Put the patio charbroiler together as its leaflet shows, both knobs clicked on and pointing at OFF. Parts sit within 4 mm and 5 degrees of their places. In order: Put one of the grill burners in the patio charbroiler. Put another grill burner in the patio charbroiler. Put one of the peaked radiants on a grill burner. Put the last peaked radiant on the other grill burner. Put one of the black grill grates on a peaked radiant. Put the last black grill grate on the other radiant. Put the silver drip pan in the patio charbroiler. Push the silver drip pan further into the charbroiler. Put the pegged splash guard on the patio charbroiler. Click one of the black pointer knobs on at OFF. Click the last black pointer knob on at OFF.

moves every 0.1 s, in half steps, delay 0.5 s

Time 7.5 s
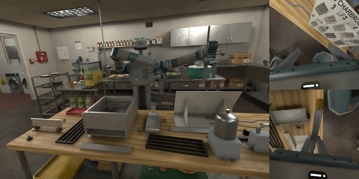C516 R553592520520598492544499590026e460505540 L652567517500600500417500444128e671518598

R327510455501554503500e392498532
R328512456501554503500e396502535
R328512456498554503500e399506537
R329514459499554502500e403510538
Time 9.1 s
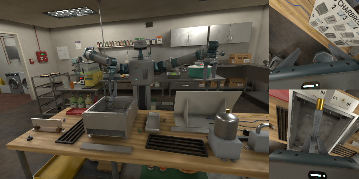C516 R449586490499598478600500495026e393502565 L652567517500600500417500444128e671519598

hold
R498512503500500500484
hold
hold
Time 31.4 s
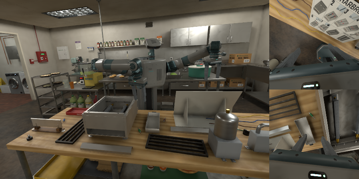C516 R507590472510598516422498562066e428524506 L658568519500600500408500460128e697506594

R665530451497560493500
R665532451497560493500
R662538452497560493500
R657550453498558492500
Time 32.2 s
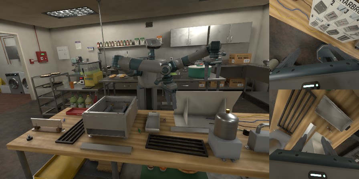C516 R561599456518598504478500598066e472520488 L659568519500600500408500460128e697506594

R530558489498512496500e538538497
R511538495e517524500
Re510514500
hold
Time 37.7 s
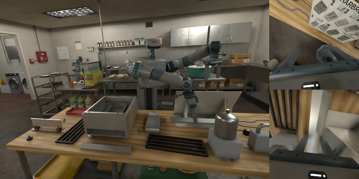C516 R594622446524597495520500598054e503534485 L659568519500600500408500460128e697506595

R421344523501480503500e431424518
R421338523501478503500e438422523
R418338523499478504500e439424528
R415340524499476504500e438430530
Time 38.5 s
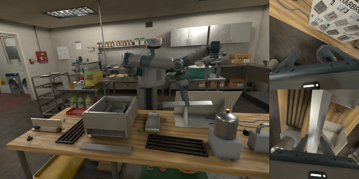C516 R578589450523597498504501600054e487517488 L659568519500600500408500460128e697506595

R329482547501452506500e365518533
R326494547502452504500e367526537
R326504547502452504500e368536543
R328514548502452504500e373544546
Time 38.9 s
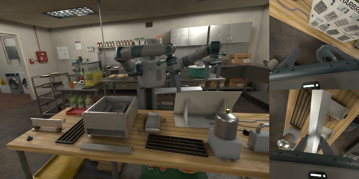C516 R562567454521598500488502599054e475506493 L659568519500600500408500460128e697506595

R328524548502452504500e377550551
R330532548503452502500e381556556
R332536546503452502500e387558561
R332538546504452501500e393560567
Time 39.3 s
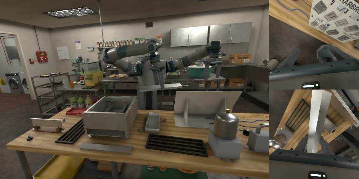C516 R535564461518598505463502593054e452508499 L658568519500600500408500460128e697506594

R332538546504454501500e399560571
R330538548504454501500e403564576
R333536547504454501500e412562578
R333538547506452499500e421560579
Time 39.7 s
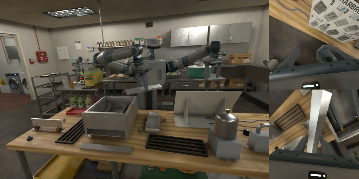C516 R507568468515598510439501579054e431515507 L658567519500600500408500460128e697506594

R333536547506452499500e430556580
R334536546507454497500
R342538546507456497500
R363544539506462499500
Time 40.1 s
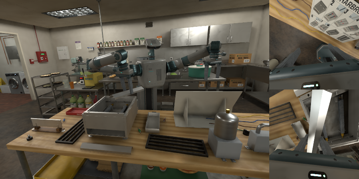C516 R480575475511598515420500560054e413525519 L658567519500600500408500460128e697506594

R391552534506470499500
R431552523503480499500
R462548513
R484530506
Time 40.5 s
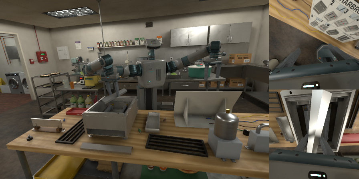C516 R453581482508598520407500537054e400535533 L658567519500600500408500460128e697506594

hold
R499502504
hold
hold
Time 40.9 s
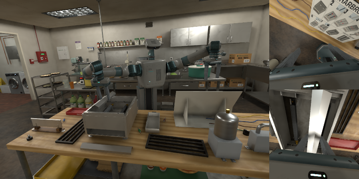C516 R436590486506597523402501521054e393543543 L658567519500600500408500460128e696506594

hold
hold
hold
R505494503
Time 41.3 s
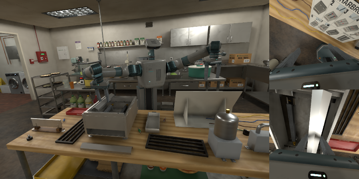C516 R435593487506597523402501520054e392545545 L658567518500600500408500460128e696506594

R506494502
hold
R503494502
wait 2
R502510504
R502526504502500501500
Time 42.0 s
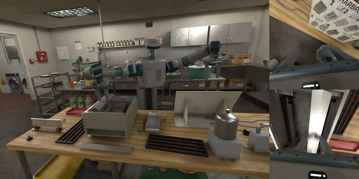C516 R435593487506597523402501520054e392545545 L658567518500600500408500460128e696506594

R501540506
R501544506
R502538504
R502530504
R502522501
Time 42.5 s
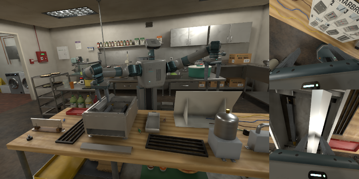C516 R436594487506597523402501520054e392545545 L658567519500600500408500460128e696506594

R501518503
R501516503
R501514503
R502510501
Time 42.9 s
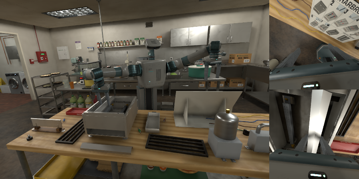C516 R436601487505597524402500520054e392546545 L658567518500600500408500460128e696506594

hold
hold
hold
hold
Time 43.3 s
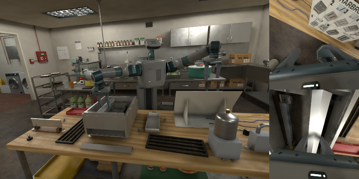C516 R436606487505597524402500520054e392547545 L658567518500600500408500460128e696506594

R502496501
hold
hold
hold
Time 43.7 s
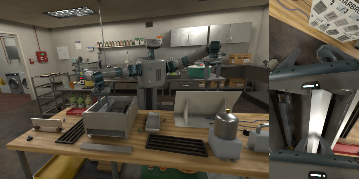C516 R436607487505597524402500520054e392547545 L658567519500600500408500460128e696506594

R501496503
R501494503
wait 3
R502498504500500500518
hold
hold
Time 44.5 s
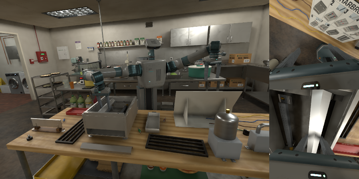C516 R436607487505597524402500520054e392547545 L658567519500600500408500460128e696506594

R502498501
R502496501
R501478503
R502454501499502502500
R503426482497512505500
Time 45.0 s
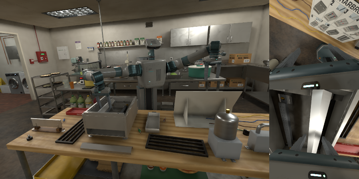C516 R436607487505597524402500520072e392547545 L658567519500600500408500460128e696506594

R508408457495528507504
R515414423494546513500
R520434397494564515500
R523452379493574517500e558450413
R523462372490578518500e564452411
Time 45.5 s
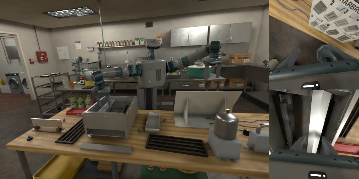C516 R436604487505597524402500521072e392547545 L658567518500600500408500460128e696506594

R522470369489580516500e568450416
R522478369489580516500e574460415
R524488368487582515500e577466420
R524496368486582513500
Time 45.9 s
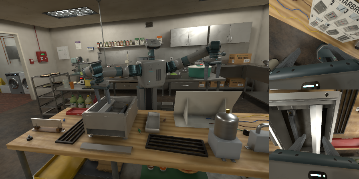C516 R437591476505598521409496541076e397542537 L658567519500600500408500460128e696506594

R524502368486582513500
R522508369486582510500
R521530376487578508500
R518556386485570507500
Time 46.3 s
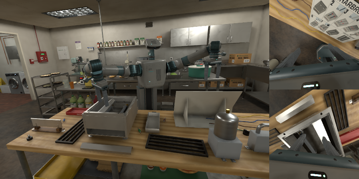C516 R441586455504599515436491577076e407534523 L658567519500600500408500460128e696506594

R514596410488556506500
R510626436491540503500
R505636462493526503500
R502626477494514501500
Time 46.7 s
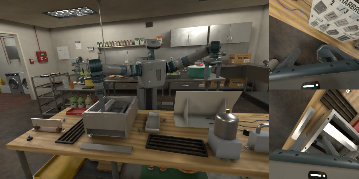C516 R445586433502600508478493597076e421530510 L658567519500600500408500460128e696506594

R501600488496508502500e515546486
R501572496e511530491
R500542500
R501520503
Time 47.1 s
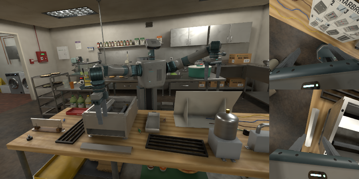C516 R448599417501600502513498599076e433535500 L658568519500600500408500460128e696506594

hold
hold
hold
hold
